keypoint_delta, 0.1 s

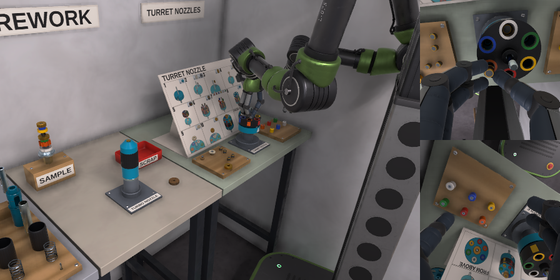R 329 459 1228, 0 100 0, -11 0 -99, 88, tips 0 -53 145, 12 52 147, -12 52 147. L 176 463 1118, 0 100 0, 78 0 62, 5, tips 0 12 145, 12 -11 146, -12 -8 146. Base. Camera 602, 3 46 89, 100 -6 0

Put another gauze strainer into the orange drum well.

R500500500499500496500500504t500500500i500500500m500500500 L500509499495499498503499504t500499499i500502499m500500500 B500500500
